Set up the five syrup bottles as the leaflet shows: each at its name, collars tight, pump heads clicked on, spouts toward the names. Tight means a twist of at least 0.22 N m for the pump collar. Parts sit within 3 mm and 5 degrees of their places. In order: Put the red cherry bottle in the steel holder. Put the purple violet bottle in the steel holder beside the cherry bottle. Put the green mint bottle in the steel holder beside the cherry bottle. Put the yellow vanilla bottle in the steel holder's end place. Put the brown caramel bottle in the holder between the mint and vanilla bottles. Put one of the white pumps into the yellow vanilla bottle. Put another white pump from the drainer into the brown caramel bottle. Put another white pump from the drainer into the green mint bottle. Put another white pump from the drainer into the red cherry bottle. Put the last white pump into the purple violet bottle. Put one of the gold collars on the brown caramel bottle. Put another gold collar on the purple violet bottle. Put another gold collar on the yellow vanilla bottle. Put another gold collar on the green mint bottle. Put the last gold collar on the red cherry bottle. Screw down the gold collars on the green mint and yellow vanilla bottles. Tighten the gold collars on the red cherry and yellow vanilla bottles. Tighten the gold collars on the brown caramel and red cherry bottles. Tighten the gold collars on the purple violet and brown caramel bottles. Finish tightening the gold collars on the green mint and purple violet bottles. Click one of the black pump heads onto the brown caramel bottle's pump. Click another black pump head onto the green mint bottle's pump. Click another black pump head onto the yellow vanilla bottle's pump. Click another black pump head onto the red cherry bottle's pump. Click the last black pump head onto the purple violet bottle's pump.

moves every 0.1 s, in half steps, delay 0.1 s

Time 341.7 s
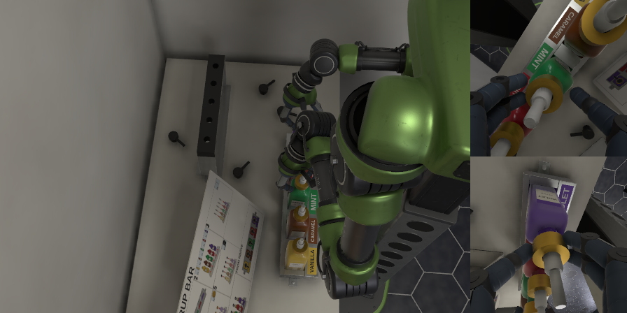C565 R542838432515596475598490519032t500475645i512524646m488525647e635769439 L538838387521598492412515455047t500533646i512469647m488469647e554781314

R500500498500466500500t500499500i500501500m500501500 Lt500494500i500506500m500505500
R498500496500434500500t500497500i500503500m500502500 Lt500499500i500501500m500501500
R496500496500404500500m500503499 L500500500500502500500t500493498i500505499m500505499
R496500494500388500500t500498500 L498500500500508500500t500486495i500511497m500510497
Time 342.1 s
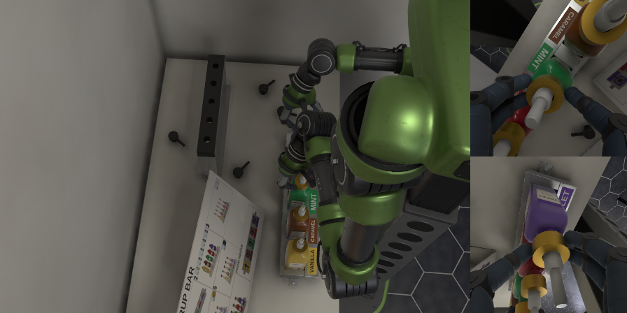C565 R542838431520596479591490540037t500473645i512526647m488527647e630772439 L538838387521598492412515456036t500527646i512473647m488473647e554781314

R496500494500380500500i500502500 L498500500500540500500t500483493i500514495m500514496
R498498494500380498500t500499500 L500500502500578500500t500489497i500510497m500509498
R500498496500378498500 L502498504502608500500t500489497i500512497m500511498
R502498496498378498500t500499500 L502498504502620500500t500488496i500513497m500513497
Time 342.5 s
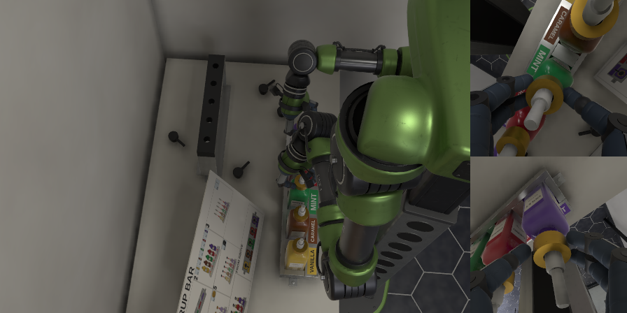C565 R542839431528596497545489589040t500471645i512528647m488529646e618778444 L538838387518597487403515481031t500523644i512475646m488474646e552781312

R504500494498378498500t500499501 L504500504502624500500t500487496m500512497
R504500494498386498500 L504500502500624500500
R502500496500420498500 L504500502500624500500t500489497i500511497m500510497
R500498498500458498500 L504500502500620500500t500490497i500510497
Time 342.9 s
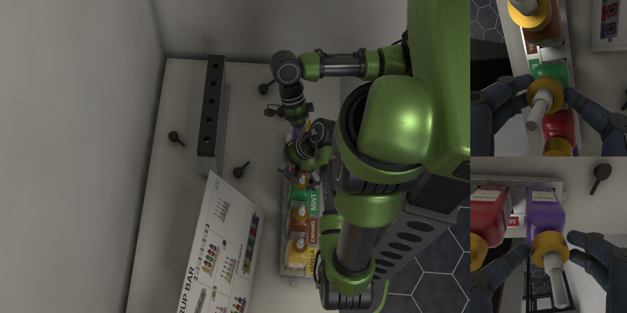C565 R542838431524596516478490597041t500470646i512528647m488529646e610781449 L538838388505597478414516549031t500523644i512476647m488475646e550778305

L504500500502614500500i500509498m500509498
L504500500502602498500t500491498m500508498
R502500500 L504500500502570498500
L502498500
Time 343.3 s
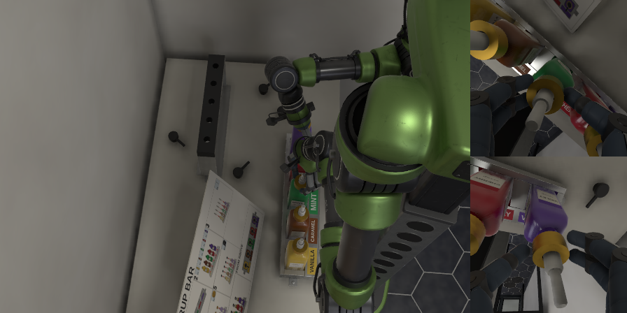C565 R542838431523596518467490594042t500470646i512528647m488529646e609781449 L538838388491597479461516591031t500524645i512475647m488475646e550775297

Li500508498
Lt500492498m500507499
L500500500i500507498
Lt500493498m500506498
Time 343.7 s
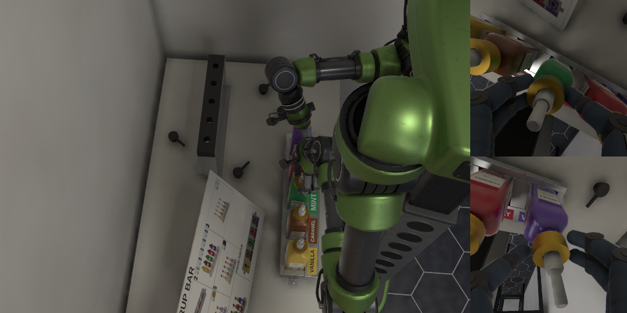C565 R542838431523596518468490594042t500470646i512528647m488529646e609781449 L538838388490598481470515594032t500524645i512476647m488475647e551775297

Rt500505500i500495500m500496501 Lt500496499i500503499m500503499
Lt500499500i500501500m500500499
Rm500495500 L500500500500482500500t500501500i500499500m500499500
R500500500500502500500t500505499i500497499m500497499 L498500498500452500500t500503500i500497500m500497500
R500500500500522500500t500511497i500492498m500493498 L498500498500418500500t500503500i500497500m500497500
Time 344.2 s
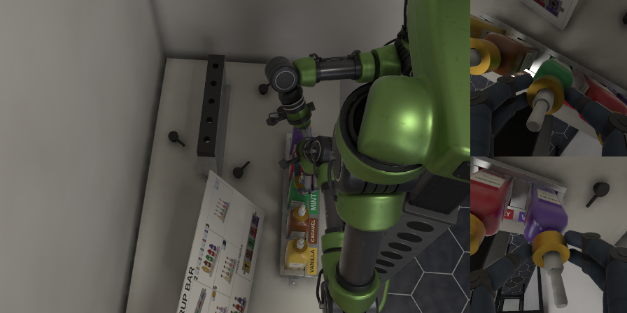C565 R542838431523596518468490594034t500474646i512525647m488526647e609781449 L538838388491598480465515593034t500525645i512474647m488473646e551775298

R498500502500560500500t500514495i500489497m500490497 L496500500500396500500i500497500
R498500504500594502500t500511496i500492498m500492498 L496498500500384500500t500502500
R498500506500614502500t500509497 L498498500498380502500t500502500
R500500506500620502500t500508498m500493498 L498498498498376502500
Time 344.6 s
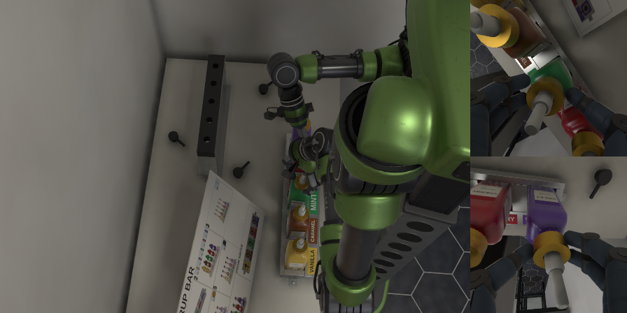C565 R542839431528596510502490599032t500476645i512524646m488525646e614780446 L538838388504598479420516558040t500528645i512471647m488471646e551778304

R500498504500620500500 L498500498498376502500
R500498504500620500500 L498500496498374500500
R500500504500620500500t500508498m500494499 L498500496500376500500
R502500504502618502500 L500498496498398500500
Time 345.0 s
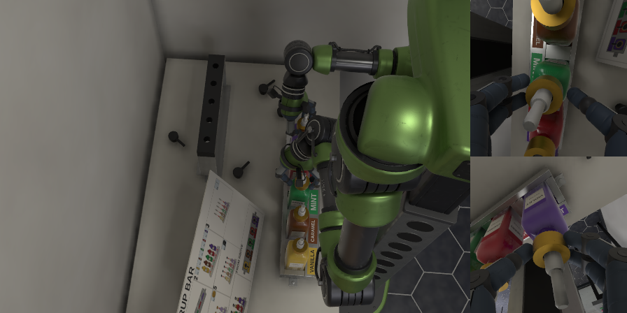C565 R542839431528595489566489575032t500476645i512524646m488525646e624775440 L538838387517598486402516490041t500529645i512471647m488471646e553781312

R502500504502612502500i500493499 L500498496498438502500
R502498502502588502500
R502498502500552502500t500507498 L500500500
Ri500493498
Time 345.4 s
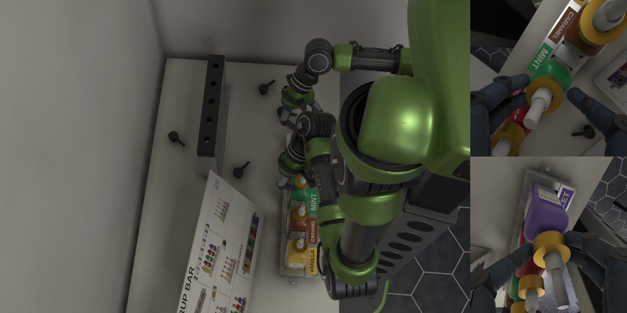C565 R542839432517595475597489524032t500476645i512525647m488525647e634769439 L538838387520598493412515455041t500529645i512471647m488471646e554781314

Rt500506499i500494499m500495499
Rt500505499i500495499
hold
R500500498t500504499i500496499m500497499 Lt500497500i500505499m500504500
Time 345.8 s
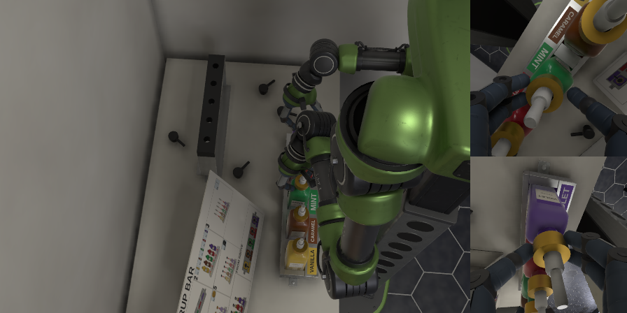C565 R542839432515596475598490519032t500476645i512525647m488525647e635769439 L538838387520598493412515455041t500529645i512471647m488471646e554781314

Rt500501500i500499500m500499500 Lt500496500
R500500498500494500500t500499500i500501500m500501500 Lt500496500i500504500m500504500
R500500498500466500500t500498500i500502500m500502500 Li500502500m500502500
R498500496500434500500t500497500i500503500m500503500 L500500500500508500500t500489497i500509498m500508498
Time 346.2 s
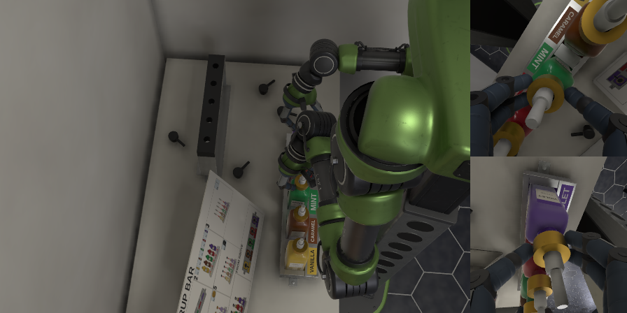C565 R542839432516596476597490524035t500474646i512526647m488527647e634769439 L538838387520598492412515456034t500526645i512474647m488474646e554781314

R496500496500404500500t500497500i500503500m500503500 L500500500500542500500t500482493i500515495m500514496
R496500494500388500500t500497500m500502500 L500500502500580500500
R496500496500380500500 L500500504500608498500t500485495i500515496m500514496
R498498494500378500500 L502500504500620500500t500487496i500514497m500513497
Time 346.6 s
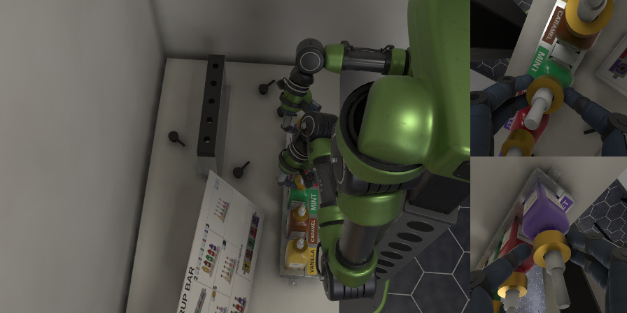C565 R542839431527596489567490574041t500471646i512529647m488529647e624775441 L538838388517597485402516489030t500522644i512476646m488475646e552781312

R500498494500378498500t500499500 L502500504502624500500t500488497i500513497
R502498494498378498500 L504500502502626500500t500489497m500512497
R504500494498380498500 L504500500502624500500t500489497i500511497m500510498
R504500496498388498500 L504500500502622500500t500491497i500509497m500508498
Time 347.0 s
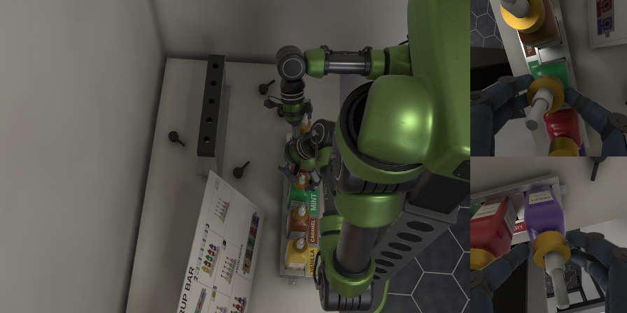C565 R542839431527596510502489599042t500470646i512529647m488529647e613780447 L538838388504597478419516556030t500523644i512476646m488476646e550778304

R502500496500420498500 L504500500502614500500t500492498i500508498
L504500500502602500500t500493498m500507498
R500498498500486498500 L502500500502570500500i500507498
R500498500
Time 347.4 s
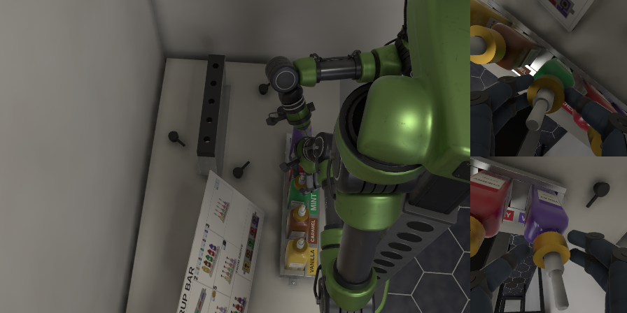C565 R542839431523596518468490594042t500470646i512529647m488529647e609781449 L538838388490597480465515592031t500524645i512476646m488476646e550775297

hold
hold
Lt500492498i500508498
hold
Rt500501500i500498500m500499500 Lt500496499i500504499m500504499
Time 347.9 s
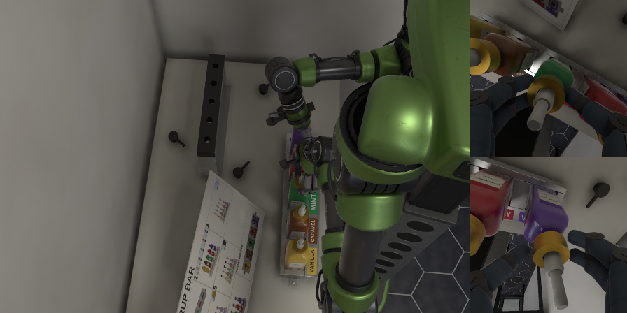C565 R542839431523596518467490594042t500470646i512529647m488529647e608781449 L538838388489598481470515594031t500524645i512476646m488476646e551775296

R502500500t500510497i500492498m500492498 Lt500500499i500500501m500501500
Rt500504500i500496500m500496500 L500500500500482500500t500501500i500498500m500498500
R502500500500502500500t500509498i500493498m500493498 L498500500498452500500t500502500i500497500m500497500
R500500500500522500500t500517494i500486496m500485496 L498500500500420500500t500503500i500497499m500497500
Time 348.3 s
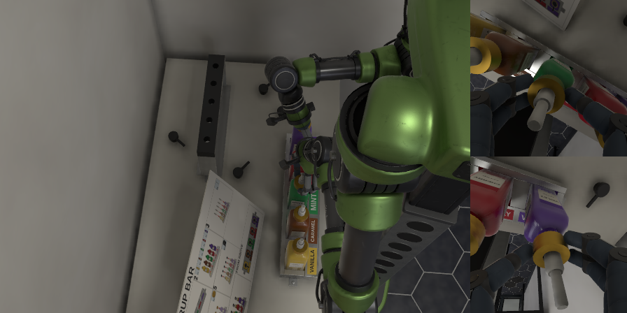C565 R542839431523596518468490594033t500475645i512525646m488526646e609781449 L538838388491598480461515591034t500526645i512474647m488474646e550775297

R498500502500560500500t500520492i500484495m500483495 L496500500500396500500
R498500504500594502500t500518494 L496500500500384500500i500498500
R498500506500614502500t500515495i500487496m500485496 L496500498500378500500
R500500504500620502500t500514496i500488497m500486497 L498498498500376500500
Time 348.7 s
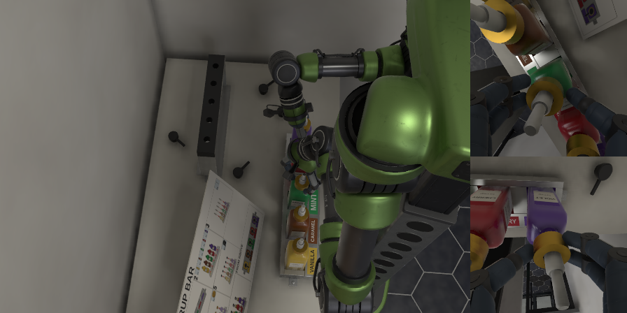C565 R542839431529596507510490599030t500477644i512523646m488525646e614780446 L538838388506598479415516550039t500528644i512472646m488471646e551778305

R500500504500620500500t500513496i500489497m500487497 L498498498498376502500t500501501
R500500504500620500500t500512497m500488497 L498500496498376502500
R502500504500620500500t500511497i500490498m500489497 L498500496498376500500
R502500504502618502500t500510497i500491498m500490497 L500500496498398500500
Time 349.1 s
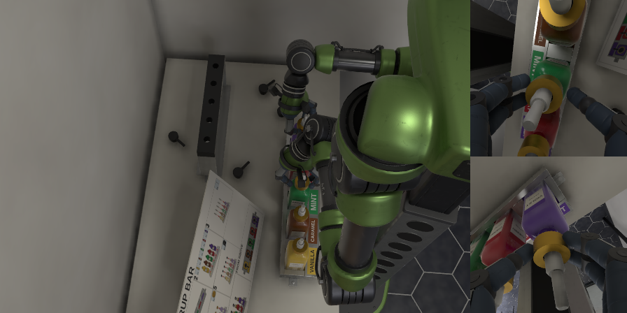C565 R542839431527595487572489569030t500477644i512523646m488525646e624775440 L538838387518598488403516481040t500529645i512472647m488471646e553781312

R504500502502612502500t500509497i500492498 L500498498498438500500
R502500502502588502500t500508498i500493498m500491498
R502500500500552502500t500507498m500492498
L500500498500498500500t500501500
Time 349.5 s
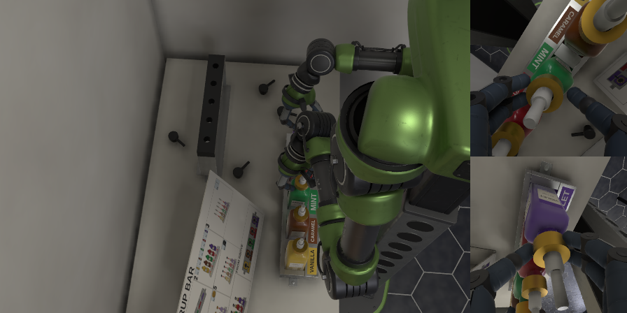C565 R542839432516595475597490521031t500476644i512523646m488525646e634769439 L538838387521598493412516456040t500529645i512472647m488471646e554781314

Ri500494499
L498500498500500500500m500499500
hold
L500500500
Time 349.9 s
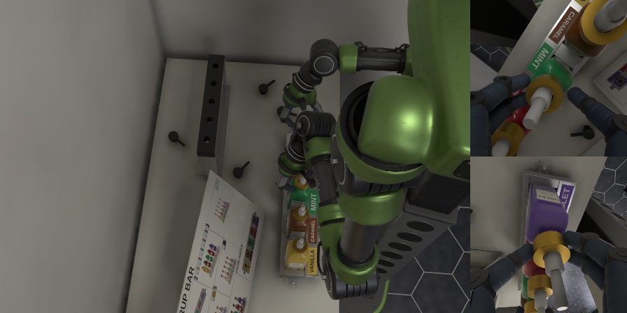C565 R542839432515596475598490519031t500476644i512524646m488525646e635769439 L538838387521598493412516455042t500530645i512472647m488471646e554781314

Rt500505499i500495499m500494499 Lt500496500i500504500m500504500
Rt500502500i500498500m500498500 Lt500495500i500505500
R500500498500494500500t500499500i500501500m500501500 Li500504500m500504500
R498500498500468500500t500498500i500502500m500502500 L500500498500502500500t500498499i500502499m500501499
R498502496500434500500t500497500i500503500m500503500 L500500498500508500500t500491497i500508498m500507498
